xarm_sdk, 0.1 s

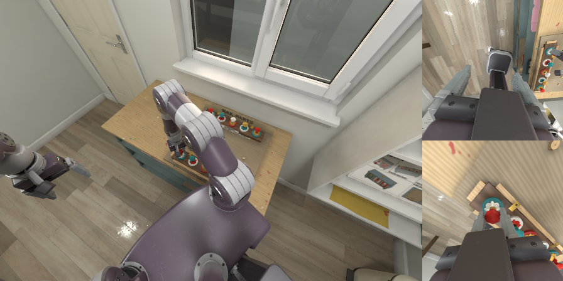R 445 -217 89, 0 0 -100, -32 -95 0, 34. L 415 178 413, 0 0 -100, 0 -100 0, 94. Base. Head -43 57. Camera -6 -47 912, 40 -37 -84, -68 -73 0
right.set_servo_cartesian([445.5, -217.4, 89.1, 179.9, -0.1, -18.8])
right.set_gripper_position(304)
left.set_servo_cartesian([415.3, 177.7, 412.7, 180.0, 0.0, 0.0])
left.set_gripper_position(850)
base.move(0.0, 0.0, 0.0)
head.move(-42.7, 57.3)

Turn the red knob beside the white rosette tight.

right.set_servo_cartesian([446.4, -217.5, 89.2, 180.4, -0.2, -47.3])
right.set_gripper_position(260)
left.set_servo_cartesian([415.0, 177.6, 412.3, 180.0, 0.1, 0.0])
